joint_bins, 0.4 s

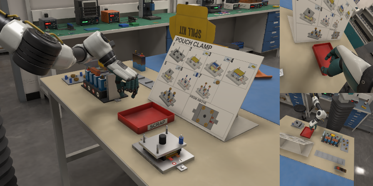R joints -20 62 106 21 -84 104, 321 -578 88, 0 0 -100, 11 -99 0, 15, tips 15 25 125, 15 68 126, 6 43 74, -10 41 66, -22 40 59. Torso joints 415. Base. Camera -577 -973 514, 86 33 -40, 35 -94 -1

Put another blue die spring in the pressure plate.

128 128 126 129 130 127 40 128 128 128 128 128 128 128 128 128 128 128 128 128 128 128 128 109 103 147
